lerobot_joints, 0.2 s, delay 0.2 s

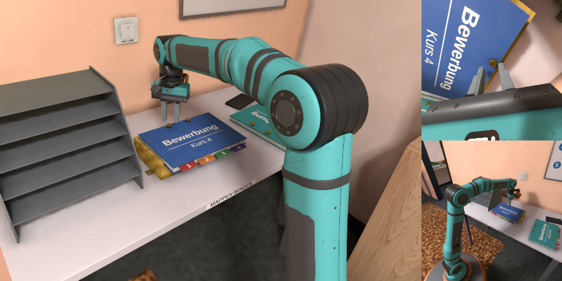R joints 15 13 90 0 76 40, 762 -195 112, -1 0 -100, 82 57 -1, 28. Base. Camera 59 382 641, 56 -62 -56, -70 -71 8
{"j1.pos": 15.4, "j2.pos": 13.5, "j3.pos": 90.4, "j4.pos": -0.3, "j5.pos": 76.2, "j6.pos": 39.6, "grip.pos": 26, "forward.pos": 0.0, "left.pos": 0.0, "turn_left.pos": 0.0}

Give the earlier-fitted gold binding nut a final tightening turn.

{"j1.pos": 14.9, "j2.pos": 13.6, "j3.pos": 92.1, "j4.pos": -0.1, "j5.pos": 74.3, "j6.pos": 21.6, "grip.pos": 26, "forward.pos": 0.0, "left.pos": 0.0, "turn_left.pos": 0.0}
